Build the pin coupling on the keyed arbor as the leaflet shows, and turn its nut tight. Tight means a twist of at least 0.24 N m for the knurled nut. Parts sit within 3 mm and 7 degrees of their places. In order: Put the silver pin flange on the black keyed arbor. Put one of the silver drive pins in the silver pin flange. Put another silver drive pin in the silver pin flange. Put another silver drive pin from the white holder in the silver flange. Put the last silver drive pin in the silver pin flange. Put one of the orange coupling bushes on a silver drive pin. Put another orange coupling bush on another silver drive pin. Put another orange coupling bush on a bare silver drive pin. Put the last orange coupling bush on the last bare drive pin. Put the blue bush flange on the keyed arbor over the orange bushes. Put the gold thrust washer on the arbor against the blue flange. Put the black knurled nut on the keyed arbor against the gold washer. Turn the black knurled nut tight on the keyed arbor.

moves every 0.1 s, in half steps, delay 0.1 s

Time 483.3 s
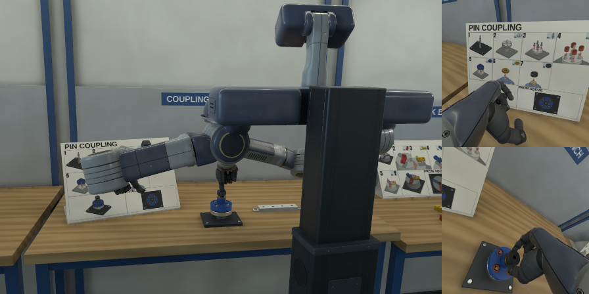C512 R507613573500600503505497600015t512525624i516566625m506545563r490544556l478542551e579582564 L428613567531584545583500444027t516482606i516424608m506457574r490460566l478461560e440562450

R495500493498542500500t514526491e459460499
R491500495500554500500i499473489e453420512
R495498497500536500500t515526491i501473490e469438510
R497498496498514502500i502475491
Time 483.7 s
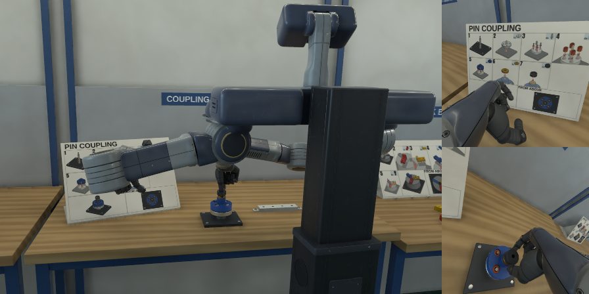C512 R508613573501600503529497596014t511526624i517566626m506545563r490544556l478542551e574574565 L428613567531584545583500444027t516482606i516424608m506457574r490460566l478461560e440562451

Rt517524492i503478492
Rt516523493i503479493
Rt516522493i503480493
hold
Rt516521493
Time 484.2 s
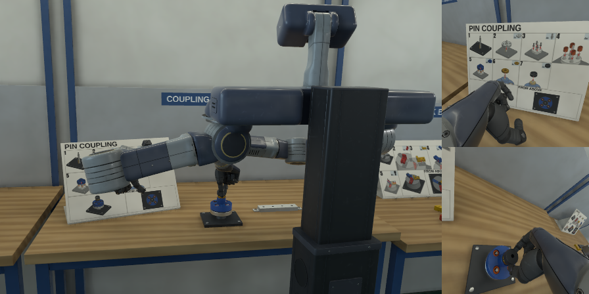C512 R508613572501600503535497594013t511527623i515566625m506545563r490544556l478542551e573572565 L428613567531584545583500444027t516482606i516424608m506457574r490460566l478461560e440562451

hold
R493498497498510500500e486480499
R493500497498536500500t516523493i503479493e467442498
R491500497500558502500e452420490
R490498500500568502500t506521494i504477492e447426479
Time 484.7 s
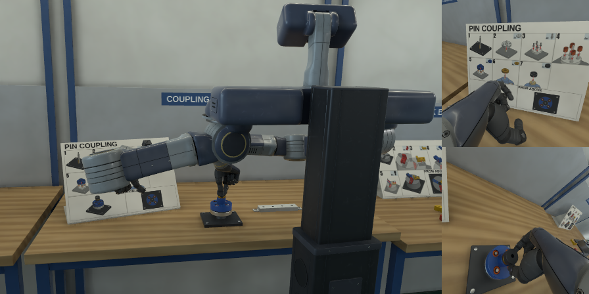C512 R509613572502600502545497589012t511527623i515565625m506545563r490544556l478542551e570566566 L429613567531584545583500444027t516482606i516424608m506457574r490460566l478461560e440562451

R491498504498572502500e448440471
R491498504498572502500t510516495i504479492e449448464
R492496499500562502500t513514496i503481493e459458465
R494494499501536504500t514513498i502482494e472480479
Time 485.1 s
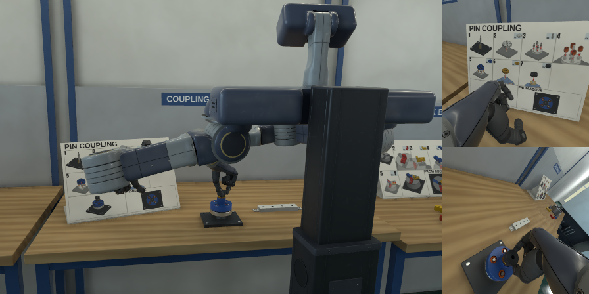C512 R508613572503600502583497555008t502531621i516564625m506545563r490544556l478542551e560553560 L428613567531584545583500444027t516482606i516424608m506457574r490460566l478461560e439562451

R492494501499514504500t515512498
Rt515510498i502483494
Ri503484494
Rt516508499i503484495
